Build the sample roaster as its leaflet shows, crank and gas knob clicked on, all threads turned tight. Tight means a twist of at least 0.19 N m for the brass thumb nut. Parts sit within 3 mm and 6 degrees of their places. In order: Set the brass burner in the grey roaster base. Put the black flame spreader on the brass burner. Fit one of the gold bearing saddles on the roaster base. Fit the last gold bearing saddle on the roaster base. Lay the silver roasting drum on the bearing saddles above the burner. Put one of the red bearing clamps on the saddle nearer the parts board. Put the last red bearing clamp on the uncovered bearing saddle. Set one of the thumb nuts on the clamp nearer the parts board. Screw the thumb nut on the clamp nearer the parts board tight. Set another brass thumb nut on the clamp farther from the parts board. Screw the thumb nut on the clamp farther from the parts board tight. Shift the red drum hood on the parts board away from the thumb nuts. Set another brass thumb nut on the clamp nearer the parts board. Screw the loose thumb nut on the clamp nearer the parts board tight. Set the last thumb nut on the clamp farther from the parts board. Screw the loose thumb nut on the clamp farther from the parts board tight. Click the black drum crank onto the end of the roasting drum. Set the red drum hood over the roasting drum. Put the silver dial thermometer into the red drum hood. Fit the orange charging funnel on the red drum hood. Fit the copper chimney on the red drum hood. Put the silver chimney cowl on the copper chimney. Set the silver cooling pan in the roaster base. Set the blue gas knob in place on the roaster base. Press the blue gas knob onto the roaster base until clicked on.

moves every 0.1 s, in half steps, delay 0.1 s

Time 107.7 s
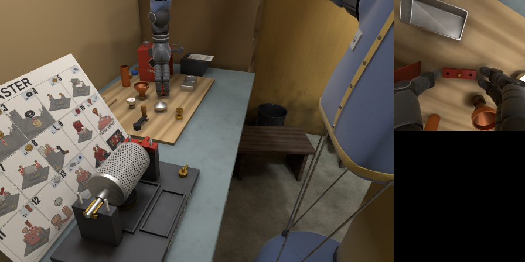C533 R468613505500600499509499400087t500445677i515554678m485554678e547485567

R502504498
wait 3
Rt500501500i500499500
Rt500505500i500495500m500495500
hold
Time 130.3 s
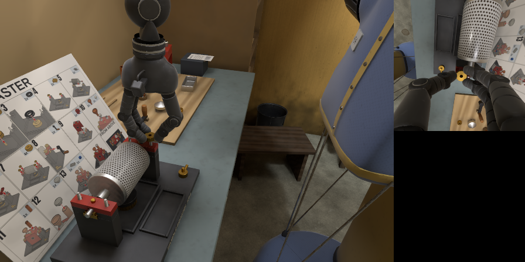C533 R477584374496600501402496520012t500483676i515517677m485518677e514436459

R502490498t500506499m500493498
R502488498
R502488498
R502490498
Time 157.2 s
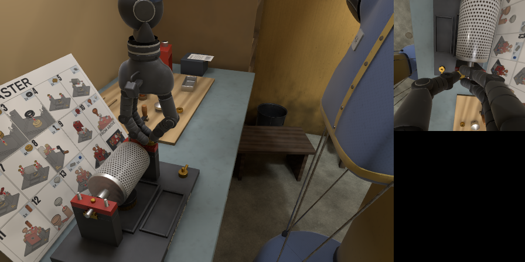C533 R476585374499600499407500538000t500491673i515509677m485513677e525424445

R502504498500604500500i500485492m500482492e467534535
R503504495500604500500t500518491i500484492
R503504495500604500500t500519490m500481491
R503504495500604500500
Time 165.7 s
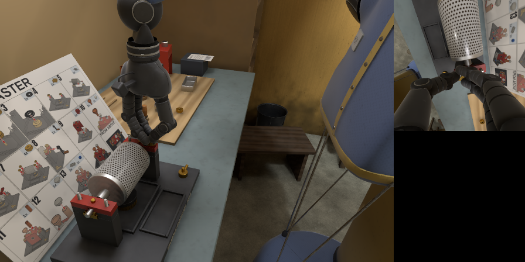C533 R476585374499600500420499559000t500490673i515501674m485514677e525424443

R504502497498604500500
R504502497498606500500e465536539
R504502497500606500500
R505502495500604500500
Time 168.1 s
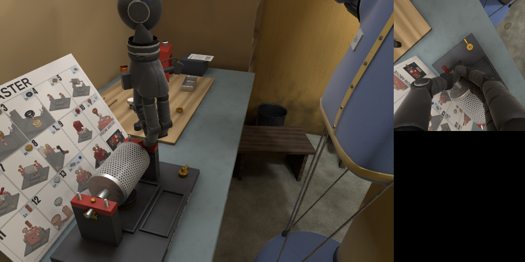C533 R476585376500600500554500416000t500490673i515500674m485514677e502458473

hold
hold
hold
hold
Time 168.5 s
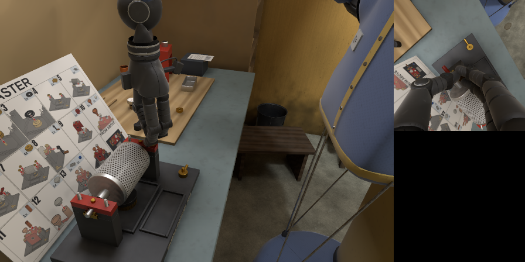C533 R476585376500600500556500417000t500490673i515500674m485514677e502457473

R501488496
R501474496t500517491i500491495m500481492
R502456498t500502498i500507500m500495497
R503446506500498500500t500484504i500521504m500509501
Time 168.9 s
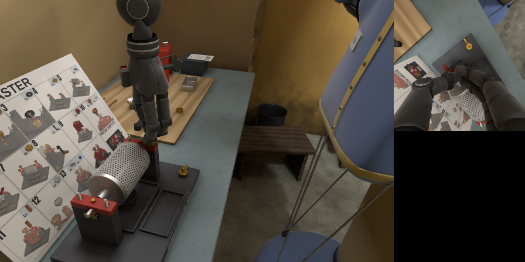C533 R476581375500600500555500417000t500493671i515503674m485505674e504455474

R507468531500484500500t500480505i500522504m500520505
R507494564500468500500e520482552
R509514588500458498500m500507501e520490568
R510524598500454498500e522498578
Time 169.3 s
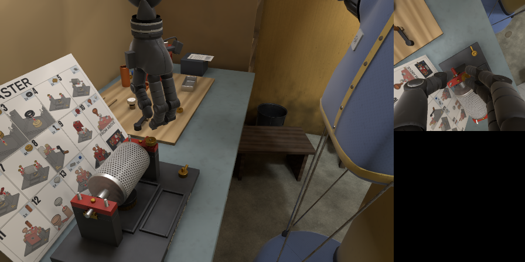C533 R478578388500600499571499430027t500474676i515524678m485524678e508450485

R513530599500452498500
R513528599502452498500
R513528599502452498500e525504573
R514530597500452498500e527504573
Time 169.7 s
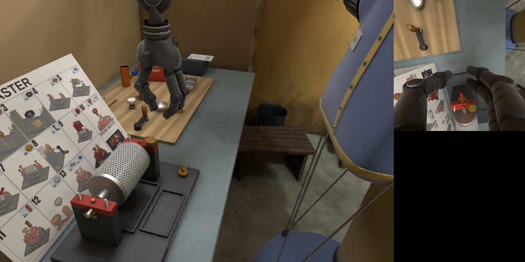C533 R480584407501600500590499456029t500473676i515524678m485525678e512451498

R513530599500452498500e529506573
R513530599502452498500e531508570
R515530599502452498500e532510568
R513528599500452500500e534510568
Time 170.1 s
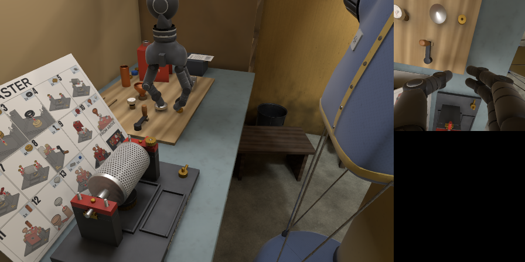C533 R482592432503600500600497496029t500473676i515524678m485525678e521452518

R513528599500450500500e535516572
R512530595502452498500e529546585
R510530583502458498500e524552577
R509530572502464498500e520552566
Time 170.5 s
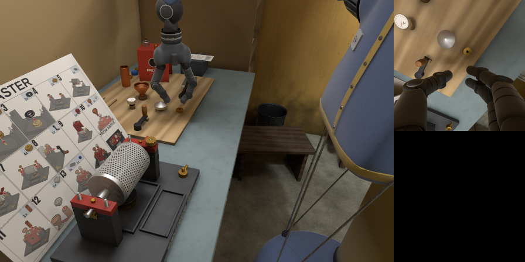C533 R484598451503600501596497527029t500473676i515524678m485525678e526456531

R508528551502474500500e514556557
R507528531500482500500e508548539
R504526516
R503522504
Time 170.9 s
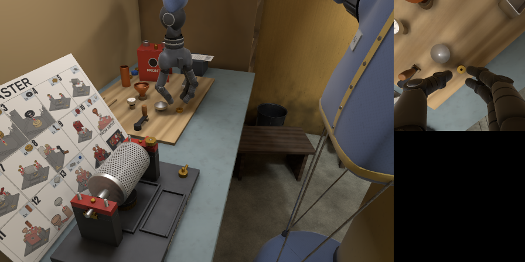C533 R485605462503600501590497544029t500473676i515524678m485525678e530467543

R502514498
hold
hold
hold
R504510497
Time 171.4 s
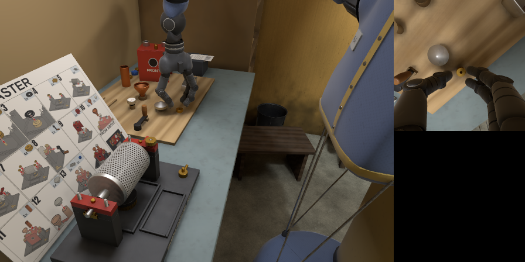C533 R486608462503600501590497544029t500473676i515524678m485525678e529469543

R504520497
R504522497
R502516498
R502510498
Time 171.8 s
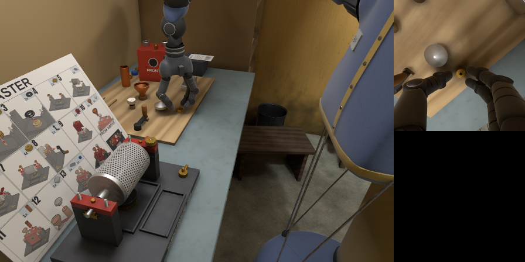C533 R486612462503600501590496543029t500473676i515524678m485525678e528471543

R502506498
R502504498
hold
hold
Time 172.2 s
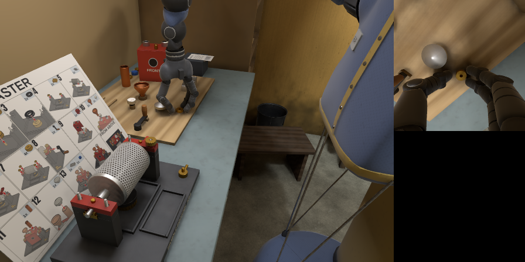C533 R486614462503600501590497543029t500473676i515524678m485525678e527473543

Rt500504500i500496500m500496500
Ri500495500m500495500
R502498498502498500500t500505500i500495500m500495500
Rt500504500i500495500m500495500
R502498498500500500500t500504500i500495500m500495500
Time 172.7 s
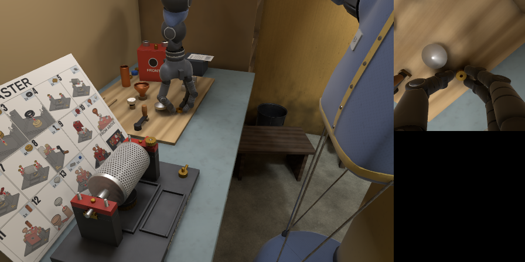C533 R486614462503600502590496544019t500478676i515520678m485520678e527473543

Rt500504500i500495500m500495500
Rt500499500i500494500m500498500
Rt500502499i500498499
R502498498t500505498i500497498m500497498
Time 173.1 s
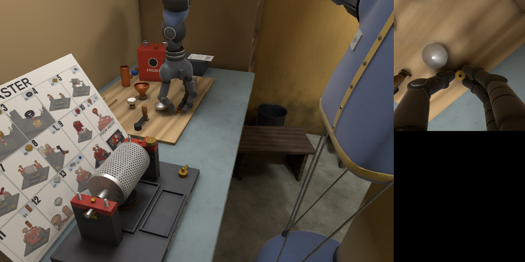C533 R486614462503600501590496544014t500479677i515515679m485517679e527473543

Rt500509497i500496498m500495498
Rt500507497i500496498
Rt500506498e501512510
Rt500506498i500495498m500495498e501530518
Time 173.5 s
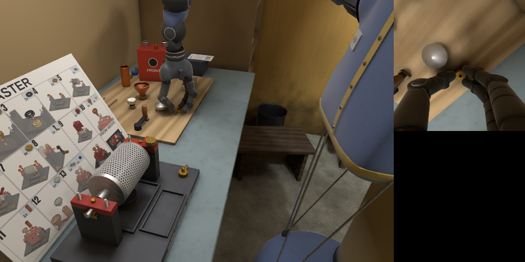C533 R486614462503600501590496544012t500481676i515516678m485517678e527474543

Re501542522
Re501544522
R502496498e503534518
R502494498t500507498
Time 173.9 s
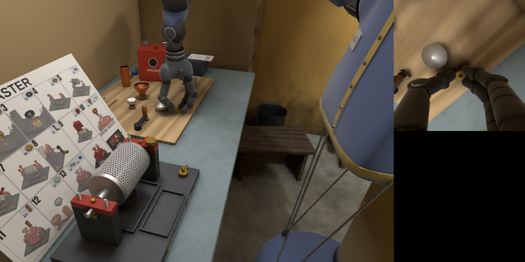C533 R486614462503600501590496544012t500481676i515515678m485516678e527480547

R502488498
R502478498m500494498
R501468494500498500500
R500458486500494500500
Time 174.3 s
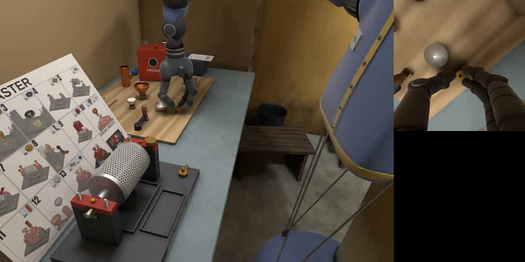C533 R486611462503600502590496544012t500481676i515515678m485516678e528480548

R496450470500486500500e496456474
R493450451500474500500e485444454
R490452429502464500500
R487454413502456500500
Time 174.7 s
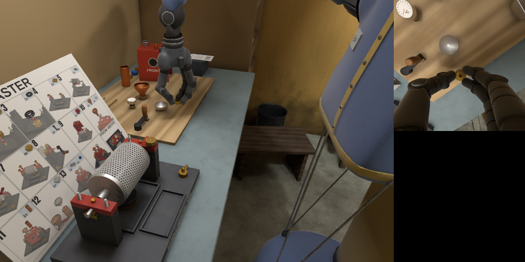C533 R485601454503600502582497557012t500481676i515515678m485516678e527471542

R486458405500450500500
R485462401498448500500e464466420
R487466399498446498500
R487466399500446500500
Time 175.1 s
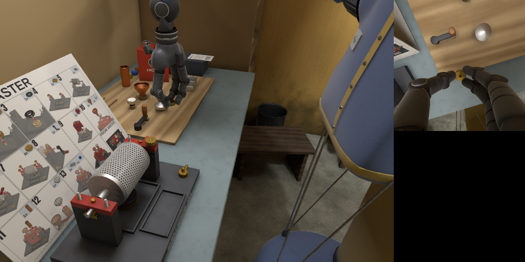C533 R481592431502600503551496586012t500481676i515515678m485516678e516461520

R485468399500448500500
R485468399498448500500e475472413
R485468397498446500500
R485466399500446500500
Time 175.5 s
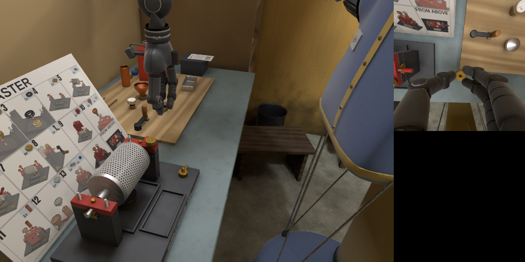C533 R478585409500600504513496599012t500481676i515515678m485516678e510454499

R485466399500446500500
R485468399498448500500
R485468399498448500500e486490419
R485468399498446500500e488494417
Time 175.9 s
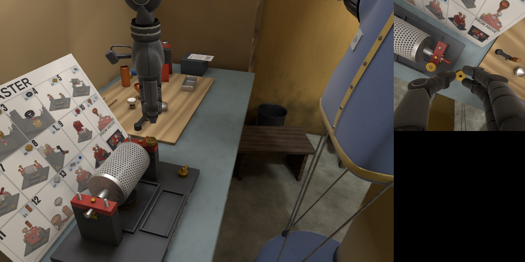C533 R475580390499600504478496597012t500481676i515515678m485516678e508450484

R485468397498446500500e495488414
R487468397498446500500
R487466399500446500500
R485466399500448500500
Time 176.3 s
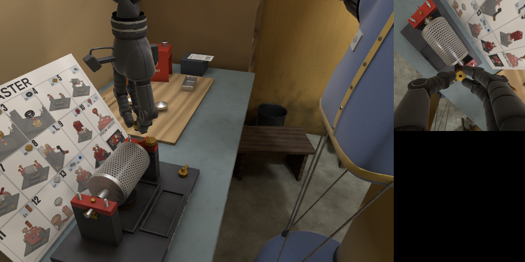C533 R471573368498600503441497580012t500481676i515515678m485516678e507447465

R485468399498448502500
R485472399498446502500
R485480397498446500500
R485492397500446500500
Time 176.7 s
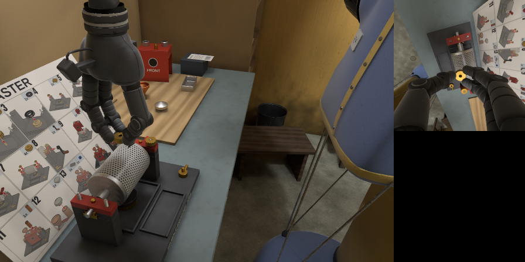C533 R468567346497600502414496550012t500481676i515515678m485516678e510442444

R487512409498452500500
R492536434498464502500
R497550464498478502500e481540466
R500548486e476542489
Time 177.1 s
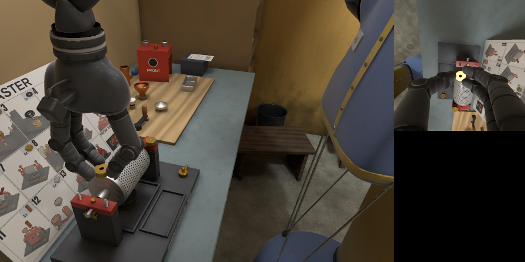C533 R465572329497600501402496521012t500481676i515515678m485516678e513444424

R500540498498498500500e478536501
R503530504e479532507
R504518501e481526509
R504506501e489516506
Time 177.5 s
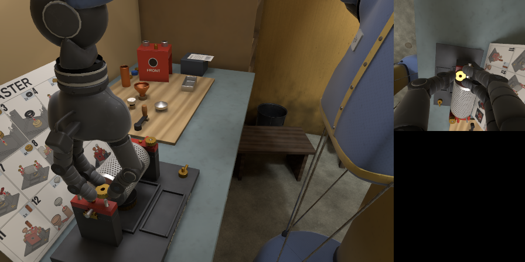C533 R465581328497600500402497519012t500481676i515515678m485516678e508453423

hold
hold
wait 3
R500498502
hold
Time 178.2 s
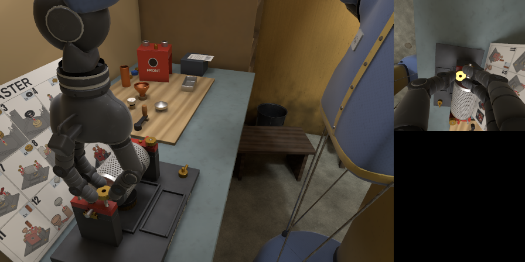C533 R465581328497600500402497519012t500481676i515515678m485516678e507453424

R502496502
hold
hold
hold
R502502502
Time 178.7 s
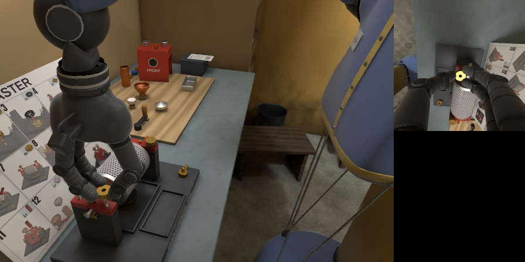C533 R465580328497600500402497519012t500481676i515515678m485516678e507453424

R500508502
R500508502
R502506502498500502500
R502506502
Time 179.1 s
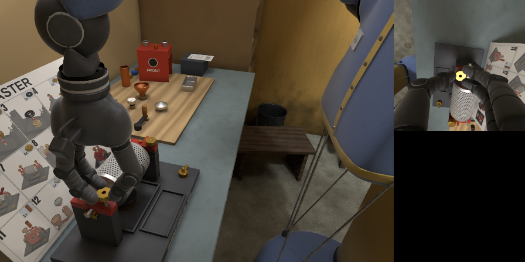C533 R464583328496600500402496519012t500481676i515515678m485516678e506454424

R502506502
R502506500
R502506500
R502506500
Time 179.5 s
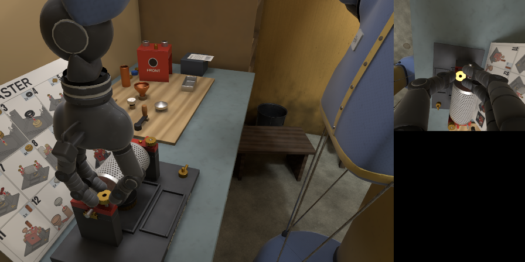C533 R464584329496600500402496519012t500481676i515515678m485516678e506455424

R502506500
R502506500
R502506500
R504504499t500506498i500496499m500495499
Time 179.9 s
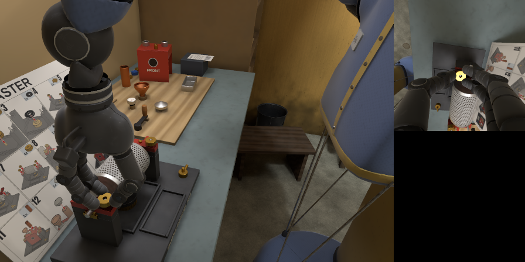C533 R464586329496600500402496519012t500481676i515515678m485516678e505456424

R502496500t500505498i500497499m500496499
hold
Rm500495498
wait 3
Rt500504498i500497499m500496499
R504498499t500501500i500499500m500499500
Rt500499500i500501500m500501500
Rt500498500i500502500m500502500
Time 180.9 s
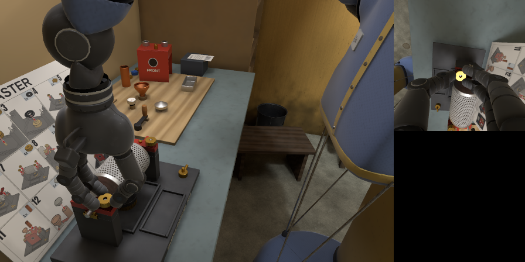C533 R464586329496600500402496519014t500481676i515516678m485518678e505456424

Rt500497500i500503500m500502500
hold
R502496500t500499500
R502494500499500496500t500501500
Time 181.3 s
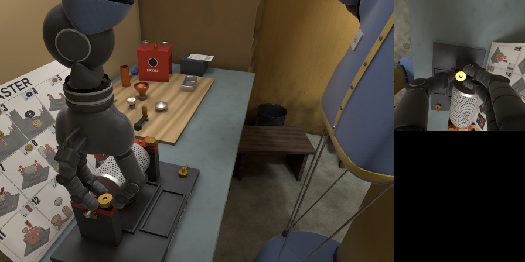C533 R464586329496600500402496519019t500478676i515519678m485520678e505456424

R502492500499500492500m500501499
R500492500
Rm500500499
Ri500501500
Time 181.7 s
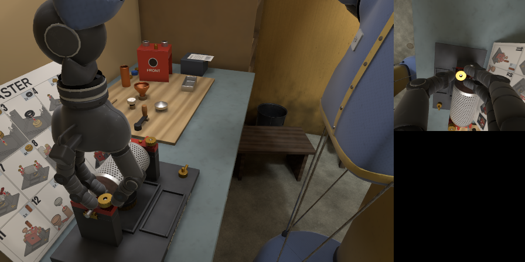C533 R464585329499600499402500519018t500479676i515519678m485520678e505457425

Rt500499500
Rt500504501i500495500m500497501
hold
Rt500505500i500494500m500496500
Rt500501500i500498500m500501500
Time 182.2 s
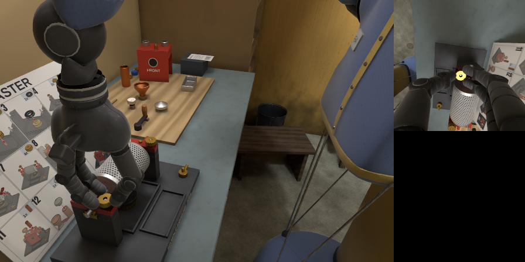C533 R464585329499600499402499519013t500482677i515516678m485519679e505457425

Rt500513494i500491496m500490496
Rt500524488i500482492m500481492
R502498500500508500500
R502500500500546500500t500516493i500488495m500487495
R504502499500586500500i500488495m500487495
